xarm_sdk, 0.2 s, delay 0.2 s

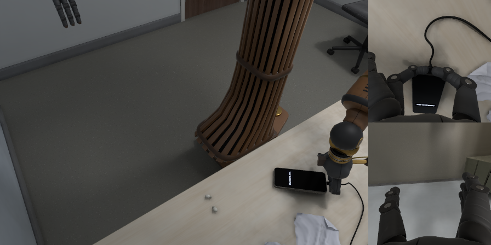R 699 -236 364, 0 0 -100, 0 100 0, 126, tips 0 -75 145, 23 74 147, 0 74 147, -23 74 147. L 218 646 33, -14 13 -98, 70 72 -1, 5, tips 0 13 129, 23 -102 128, 0 -10 132, -23 -102 130. Camera 873 791 849, -37 -56 -74, -84 55 0
right.set_servo_cartesian([698.7, -236.3, 364.5, 180.0, 0.0, 180.0])
right.set_gripper_position(850)
right.move_thumb(0.0, -75.3, 145.1)
right.move_index(23.0, 73.6, 146.7)
right.move_middle(0.0, 73.6, 146.7)
right.move_ring(-23.0, 73.6, 146.7)
left.set_servo_cartesian([217.8, 646.5, 32.7, -179.5, -11.0, 135.6])
left.set_gripper_position(34)
left.move_thumb(0.0, 13.2, 129.3)
left.move_index(23.0, -102.4, 128.4)
left.move_middle(0.0, -9.5, 131.7)
left.move_ring(-23.0, -101.6, 130.2)

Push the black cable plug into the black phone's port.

right.set_servo_cartesian([698.9, -236.4, 364.2, 180.0, 0.0, 180.0])
left.set_servo_cartesian([215.3, 648.7, 7.4, -179.9, -2.5, 135.6])
left.set_gripper_position(0)
left.move_thumb(0.0, -1.4, 119.2)
left.move_index(23.0, -103.0, 128.4)
left.move_middle(0.0, 11.9, 115.7)
left.move_ring(-23.0, -103.1, 129.1)
